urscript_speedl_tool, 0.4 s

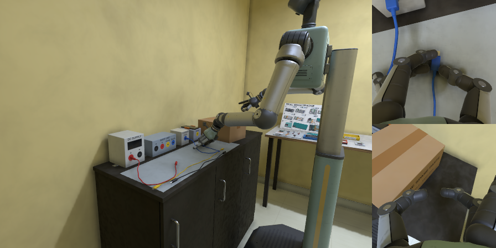R 452 208 1620, -76 61 24, 14 -21 97, 21, tips 0 -20 129, 23 102 129, 0 18 131, -23 103 129. L 117 402 1275, -44 83 34, 76 14 63, 14, tips 0 17 129, 23 -3 143, 0 -15 130, -23 -101 130. Base. Camera 1270, 0 20 98, 100 -1 0

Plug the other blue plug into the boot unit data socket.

speedl(in_tool([0.000, 0.000, 0.000, 0.00, 0.00, 0.00]), a=5) # right
rq_move(211) # right
set_thumb([0.000, 0.000, 0.000]) # right
set_index([0.000, 0.000, 0.000]) # right
set_middle([0.000, 0.000, 0.000]) # right
set_ring([0.000, 0.000, 0.000]) # right
speedl(in_tool([-0.001, 0.001, 0.007, -0.09, 0.22, -0.06]), a=5) # left
rq_move(226) # left
set_thumb([0.000, 0.000, 0.000]) # left
set_index([0.000, 0.005, -0.003]) # left
set_middle([0.000, 0.000, 0.000]) # left
set_ring([0.000, 0.000, 0.000]) # left
set_base([0.000, 0.000, 0.000])
